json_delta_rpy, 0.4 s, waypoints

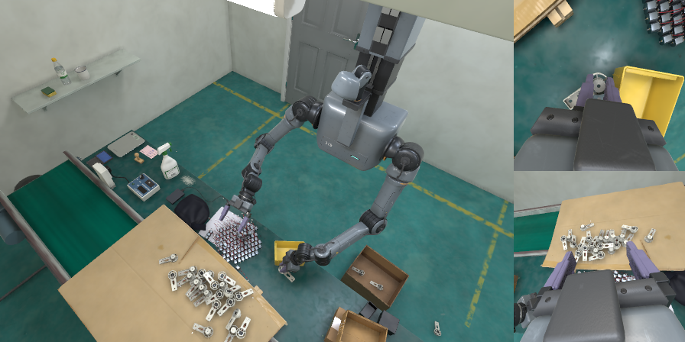R 610 -232 350, 85 8 -52, 10 -100 0, 94. L 527 23 70, 25 -33 -91, -80 -61 0, 23. Base. Camera 1040 260 1502, -50 -40 -77, -63 78 0

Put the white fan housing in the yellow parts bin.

{"right": {"position": {"x": 0.2, "y": -0.1, "z": 0.1}}, "left": {"position": {"x": -6.7, "y": -2.9, "z": 72.8}, "rotation": {"roll": 0.2, "pitch": 0.1, "yaw": 4.1}, "grip": 0.00}, "base": {"forward": -0.1, "left": 0.2, "turn_left": 0.0}}
